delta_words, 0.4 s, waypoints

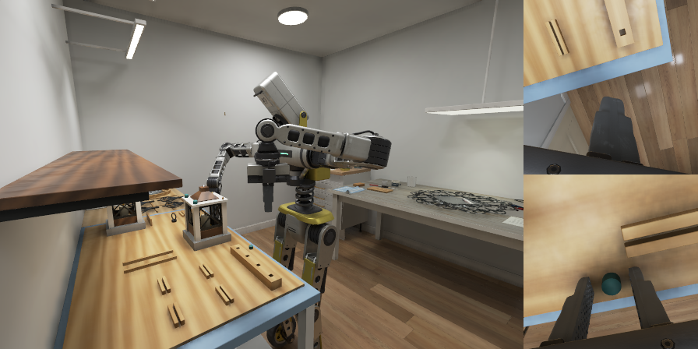R -263 463 1248, 0 100 0, -55 0 83, 36. L 15 200 633, 0 100 0, 100 0 6, 0. Base. Camera 486, 0 17 99, 100 1 0

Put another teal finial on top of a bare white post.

R right 0 close 36 L right 0 B500500500
